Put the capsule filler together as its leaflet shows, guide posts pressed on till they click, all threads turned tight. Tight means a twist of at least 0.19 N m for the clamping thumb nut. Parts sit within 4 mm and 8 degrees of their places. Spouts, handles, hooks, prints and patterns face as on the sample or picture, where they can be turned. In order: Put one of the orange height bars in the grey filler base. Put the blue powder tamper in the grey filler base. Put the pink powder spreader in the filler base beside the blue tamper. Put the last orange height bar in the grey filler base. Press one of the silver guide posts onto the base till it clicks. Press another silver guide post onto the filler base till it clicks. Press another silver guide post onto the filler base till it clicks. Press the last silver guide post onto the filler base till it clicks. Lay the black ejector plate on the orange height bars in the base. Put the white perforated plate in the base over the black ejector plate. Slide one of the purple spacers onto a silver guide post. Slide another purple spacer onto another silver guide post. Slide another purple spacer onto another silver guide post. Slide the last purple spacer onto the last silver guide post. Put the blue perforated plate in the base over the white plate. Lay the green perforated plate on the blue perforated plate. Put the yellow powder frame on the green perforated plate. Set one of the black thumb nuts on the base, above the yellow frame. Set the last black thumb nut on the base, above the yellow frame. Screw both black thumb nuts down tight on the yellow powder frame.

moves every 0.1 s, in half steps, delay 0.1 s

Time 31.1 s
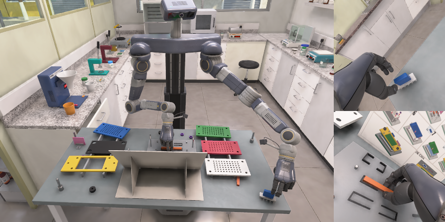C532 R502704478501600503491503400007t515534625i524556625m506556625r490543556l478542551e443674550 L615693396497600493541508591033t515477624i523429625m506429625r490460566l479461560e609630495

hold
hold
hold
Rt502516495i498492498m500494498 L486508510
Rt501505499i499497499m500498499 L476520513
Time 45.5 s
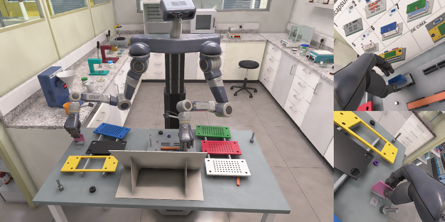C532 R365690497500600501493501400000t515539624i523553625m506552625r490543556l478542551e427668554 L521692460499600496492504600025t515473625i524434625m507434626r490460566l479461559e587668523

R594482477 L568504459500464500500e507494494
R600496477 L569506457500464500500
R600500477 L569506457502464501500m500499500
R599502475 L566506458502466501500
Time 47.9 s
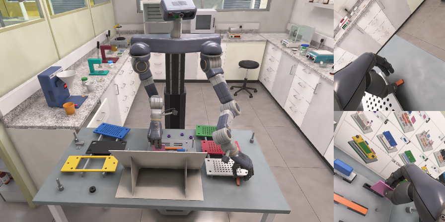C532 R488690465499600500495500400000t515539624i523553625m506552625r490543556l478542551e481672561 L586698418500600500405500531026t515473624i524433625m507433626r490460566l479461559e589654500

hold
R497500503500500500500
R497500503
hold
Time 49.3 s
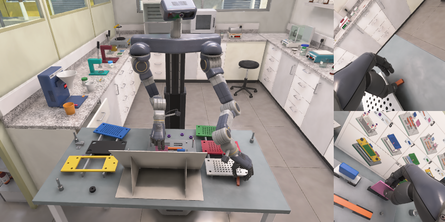C532 R490691464499600499495499400000t515539624i523553625m506552625r490543556l478542551e480672562 L586698418500600500405500531026t515473624i524433625m507433626r490460566l479461559e588654500

R496506505491494501500
R497504503492494499500e472504511
R497504501t500514495i499494498m500491495
R497504501
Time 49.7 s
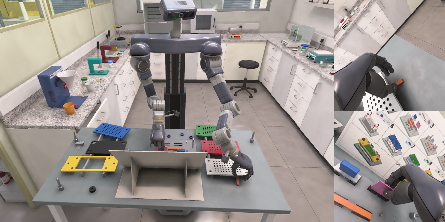C532 R489693464499600494499494400000t515539624i524553625m506552625r490543556l478542551e475673564 L585698419500600500405500531026t515473624i524433625m507433626r490460566l479461559e588654500

R499506502
R499508504
R499510504
R499510504
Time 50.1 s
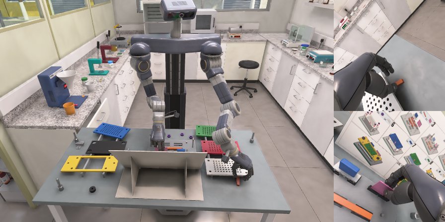C532 R489694464499600494499494400000t515539624i524553625m507552625r490543556l478542551e475672565 L585698418500600500405500531026t515473625i524433625m507433626r490460566l479461559e588654500

R499510504
R499508502
R499508502 L499498502
R497510501
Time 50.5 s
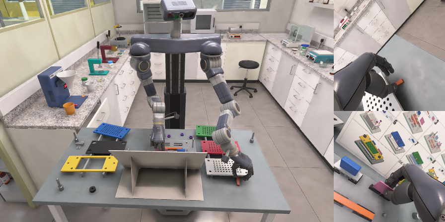C532 R489696464499600494499494400000t515539624i524553625m507552625r490543556l478542551e476672566 L585698418500600500405500531026t515473624i524433625m507433626r490460566l479461559e588654500

R499508504
R499500504500500500500
hold
Rt501515494m498491495
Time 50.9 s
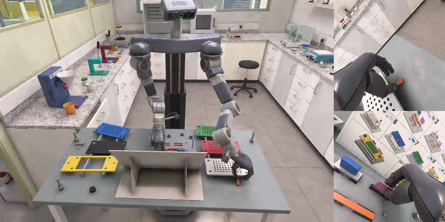C532 R489697464499600493499493400000t515539624i524553625m507552625r490543556l478542551e476672567 L586698419500600500405500531026t515473625i524433625m507433626r490460566l479461559e588654500

hold
hold
hold
Rt501513496i498495498m500493496 L497514508500498500500t500501500
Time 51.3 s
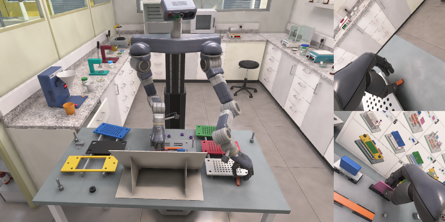C532 R489697464499600494499494400000t515539624i524553625m505552625r490543556l478542551e476672567 L586698418500600500405500531026t515473624i524433625m507433626r490460566l479461559e588654500

Rt500505498i499498499m500497498 L496530511499496502500
Rt500499500i500501500m500501500 L497538509
Rt500498500i501502500m500502500 L500538506
Rt500497500i501503500m500503500 L499532504
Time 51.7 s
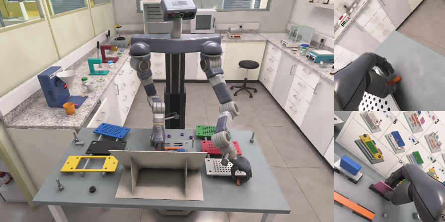C532 R489697464499600494499494400002t515537624i524554625m506553625r490543556l478542551e476672567 L585706420499600500404499529026t515474624i524433625m507433626r490460566l479461559e587656502

Rt500496500i500504500m500504500 L499524502
Rt500494500i500507500m500508500r500499504l500499503 L499512502
Rt500496500
Rr500498507l501498506 Lm500499500
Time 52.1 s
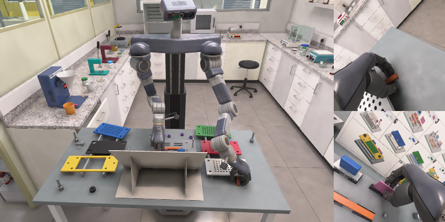C532 R489697464499600494499494400014t515532624i524560625m506560625r490542559l478541553e476672567 L585709420500600500404500529026t515474624i524433625m507433626r490460566l479461559e586657503

Rl500499504 Lt500494500i500505500m500506500
Rr500500504l500500503
Rr500500502l500500502 Li500506500
Rr500500502 Lt500495500i500506500m500506500
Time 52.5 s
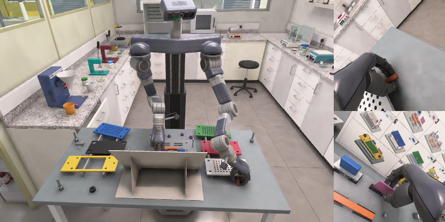C532 R489697464499600494499494400015t515532624i524562625m506562625r490541564l478540557e476672567 L585709420500600500404500529016t515469625i524438626m507438626r490460566l479461559e586657503

Lt500496500i500506500m500506500
Rr500500502l501500501 Lt500495500i500506500m500506500
Lt500500499i500506500m500501500
Lt500495498i499502499m499503498
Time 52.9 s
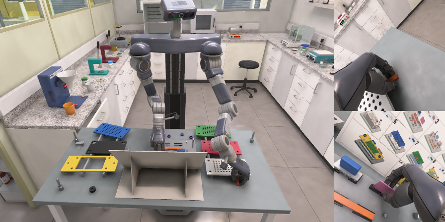C532 R489697464499600494499494400016t515532624i524562625m506562625r490541566l479540559e476672567 L585709420500600500404500529009t515467625i524443626m507443626r490460566l479461559e586657503

Rl500499501 Lt501488496i498504498m499506497r500500498l500500498
Lt502481494i498506497m499508496r500500497l501500497
Lt502481494i499508497m500508496
Lr500500497l501499497
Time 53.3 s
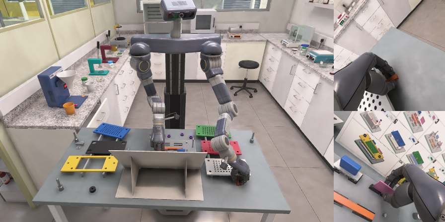C532 R489697464499600494499494400016t515532624i524562625m506562625r490541566l479539560e476672567 L585709420500600500404500529007t515465624i524443626m506443625r490460563l479461557e586657503

Lr500500497
Lm499509496l500500498
Lr500500497l500500498
hold
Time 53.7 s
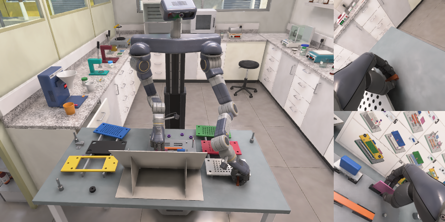C532 R489697464499600494499494400016t515532624i524562625m506562625r490541566l479539560e476672567 L585709420500600500404500529007t515465624i524443626m507443626r490460560l479460554e586657503

Lr500499497l500499498
L496498494
L492498480501500498500
L488498468t502483494r499499499l500499499
L488498464
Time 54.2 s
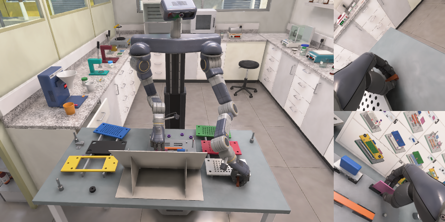C532 R489697464499600494499494400016t515532624i524562625m506562625r490541566l479539560e476672567 L584709417500600500404500530007t515465624i524443626m507443626r490459557l479459552e584654498

L488496464
L488496468r500499499
L491496479t501491497i499504498m500504498
L496496492t499500500i500501500m500501500r500501500
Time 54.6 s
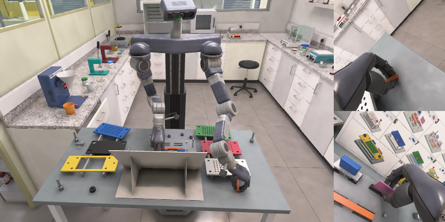C532 R489697464499600494499494400016t515532624i524562625m506562625r490541566l479539560e476672567 L582709409500600501404500529007t515465624i524443626m507443626r490458557l478458552e579649492

Lt500502500i500498500m500499500r500501501
Lt500503500i500497500m500497500
Lt500503500i500496500m500496500
Lt500507500i500491500m500491500r500500502l500501501
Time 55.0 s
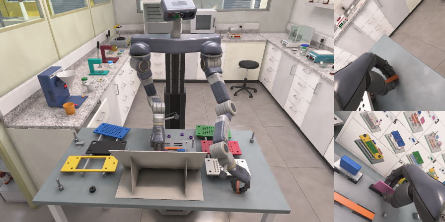C532 R489697464499600494499494400016t515532624i524562625m506562625r490541566l479539560e476672567 L582709408500600500404500530012t515468624i524441625m507441626r490459557l478458552e579649491

Lt500506500i500492500m500492500r500501504l500500503
Lt500504500i499494500l500501504
Ll500501502
Lr500500502l501502504
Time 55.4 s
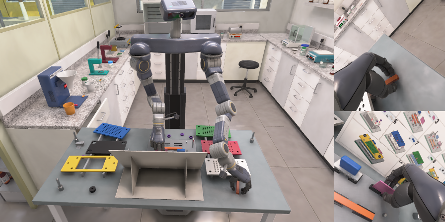C532 R489697464499600494499494400016t515532624i524562625m506562625r490541566l479539560e476672567 L582709408500600500404500530026t515474624i524433626m507432626r490460561l478459555e579649491

L501500513r500500502l501501504
L509500533r500500502
L513500545r500500502
L514498550r500500502l500500501e530526539
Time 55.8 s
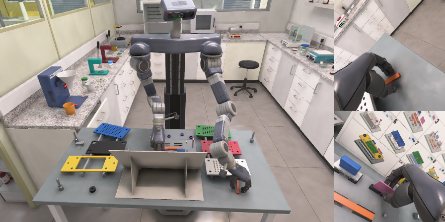C532 R489697464499600494499494400016t515532624i524562625m506562625r490541566l479539560e476672567 L583709413500600500404500529027t515474624i524432626m507432626r490460563l479461559e583653497

L510498538r500500502
L504500518r500500502
hold
hold
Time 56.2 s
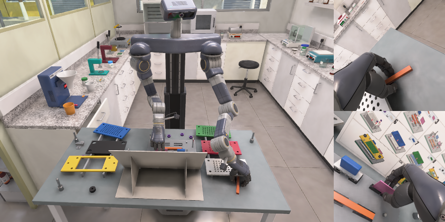C532 R489697465499600494499494400016t515532624i524562625m506562625r490541566l479539560e476672567 L585709419500600500404500530027t515474624i524432626m507432626r490460566l478461559e586656501

Lt500495500i500506500m499506500
hold
Lt500495500i500506500m500506500
Lt500495500i500506500m500506500
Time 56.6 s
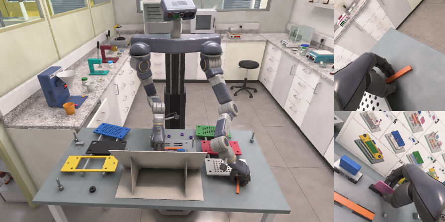C532 R489697464499600494499494400016t515532624i524562625m506562625r490541566l479539560e476672567 L585709419500600500404500530018t515470625i524437626m506437626r490460566l478461559e586656501

Lt500495500i500506500m500506500
Lt500495500i500506500m500506500
Lt500497500i500507500m500506500
Lt500495499i500503499m500503499
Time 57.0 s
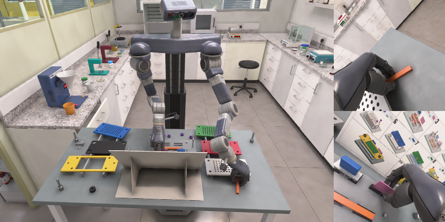C532 R489697464499600494499494400016t515532624i524562625m506562625r490541566l479539560e476672567 L585709419500600500404500529009t515467625i524443626m506443626r490460566l478461559e586655501

Lt501488496i499505497m500505497r500500498l500500498
Lt502481493i498506496m499507495r500500497l501500497
Lt502481493i498508497
Lt502481494i498510497m499509496r500500497l501499497
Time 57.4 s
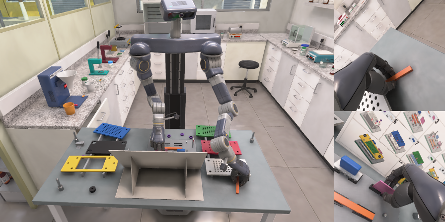C532 R489697464499600494499494400016t515532624i524562625m506562625r490541566l479539560e476672567 L585709419500600500404500530007t515465624i524443625m506443626r490460564l479461557e586655501

Lt502482494r500500497
Ll500500498
Lr500500497l500500498
R497488503 L499496497498504499500
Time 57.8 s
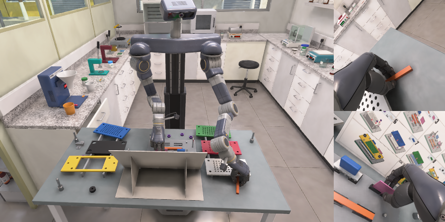C532 R489697464499600494499494400016t515532624i524562625m506562625r490541566l479539560e476672567 L585709419500600500404500529007t515465624i524444626m506444626r490460561l479460555e586655501

R493468502500502500500 L497494486498510499500r500499497l500499498
R473460503500506500500t500499500i499502500m501502500 L495494479500514500500
R441466504503512499500 L494492475500518500500
R415476505503518499500t500497500i500502500m500502500 L494490475500520500500r500499498l500499498
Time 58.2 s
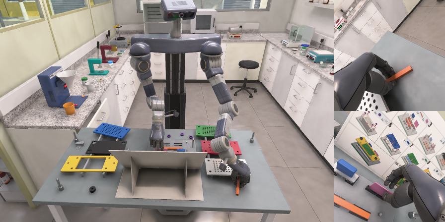C532 R485690464499600494496494400017t515531624i524563625m506563625r490541566l479539560e473673563 L584709415500600500407500537007t515465624i524444626m506444626r490459558l479459552e586654499

R402488507504522500500e500502489 L494490475500520500500
R398496505504524500500t500497500i500502500m500502500 L495488479500520500500
R398498505504524500500 L497480484498522499500r499498499
R400496506503522499500t500498500i500503500m500503500 L498468489498526499500
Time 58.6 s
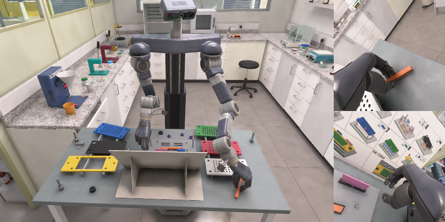C532 R464688465499600497479497402022t515528624i524565625m506565625r490541566l479539560e472674560 L583706409501600500414500551007t515465624i524444626m506444626r490459556l478458551e587653498

R404496505503520499500i500502500m500502500 L500458496500530500500
R418498504503518499500 L501458498500528500500
R437498504503514499500 L500466500498522499500
R463498503502508501500 L498466499500514500500
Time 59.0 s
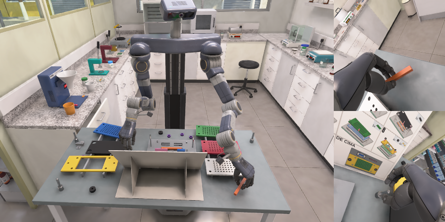C532 R445688465500600500465500406025t515527624i524567625m506567625r490541566l479539560e463675557 L584698408501600500427501568007t515465624i524444626m506444626r490457556l478458551e592653501

R484498503500504500500 L499456502
L493440508499502502500e514486492
R501500503 L481424523499504502500e517486495
L466426541500510500500
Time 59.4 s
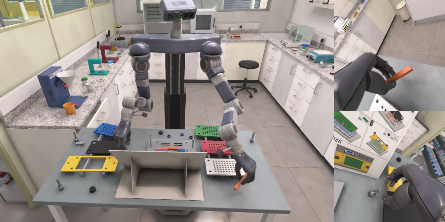C532 R441687465500600500462500407026t515527624i524567625m506567625r490541566l479539560e462675556 L582688409500600500430500571007t515465624i524444626m506444626r490457556l478458551e595650500

L446448559500518500500
L433474573500520500500
L427494577501522498500
L426506579503522499500e492530533
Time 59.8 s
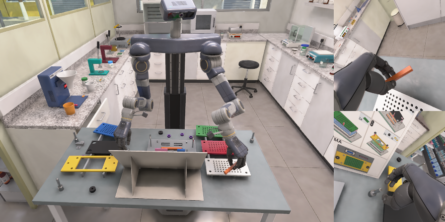C532 R442687466500600500462500407026t515527624i524567625m506567625r490541566l479539560e462675556 L570678422500600499440501580007t515465624i524444626m506444626r490457556l478458551e594656506

L426510579502522501500e491528535
L426508579502522501500e488528534
L426508579502524501500e484526532
L426508579502524501500e483524530
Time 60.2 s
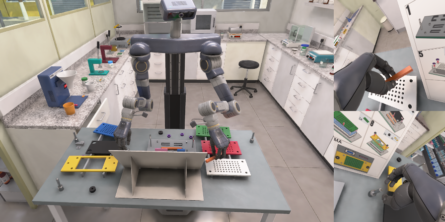C532 R442688466500600500462500407026t515527624i524567625m506567625r490541566l479539560e462675556 L554680439501600499455501589007t515465624i524444626m506444626r490457556l478458551e592662514

L426506579500522500500e481522527
L426508579500522500500e480518525
L427508577502522501500
L427508577502522501500
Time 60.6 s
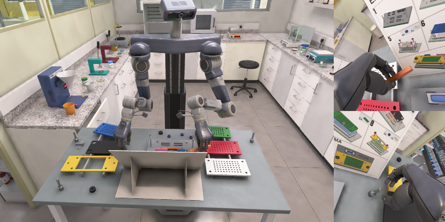C532 R442687466500600500462500407026t515527624i524567625m506567625r490541566l479539560e462675556 L537681456501600499471501596007t515465624i524444626m506444626r490457556l478458551e587666520

L427508577499522502500
L426506579499524502500e479510509
L428506580500524500500
L429512576500522500500
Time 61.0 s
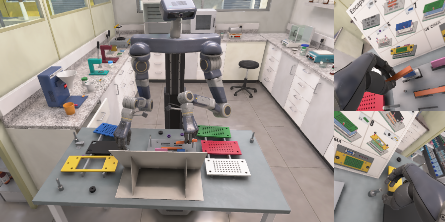C532 R441688466500600500462500407026t515527624i524567625m506567625r490541566l479539560e462675556 L521683473500600499488501599007t515465624i524444626m506444626r490457556l478458551e582669523

L430522574502522501500
L440540565502518501500e483506511
L456564550500514500500i497511496e500504517
L474570529500508500500e513502517
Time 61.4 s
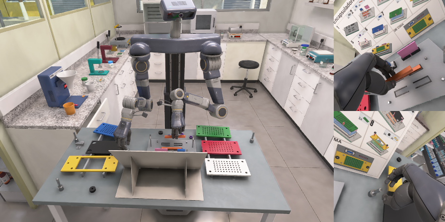C532 R441688466500600500462500407026t515527624i524567625m506567625r490541566l479539560e462675556 L506690487500600499503501600007t515465624i524444626m506444626r490457556l478458551e579671526

L491560514
L498538506
L502516501
hold
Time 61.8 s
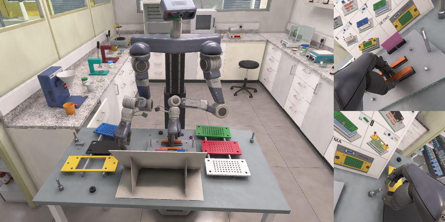C532 R441688466500600500462500407026t515527624i524567625m506567625r490541566l479539560e462675556 L504702490500600499505501600007t515465625i523444626m506444626r490457556l478458551e581670527

hold
hold
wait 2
R502498501
hold
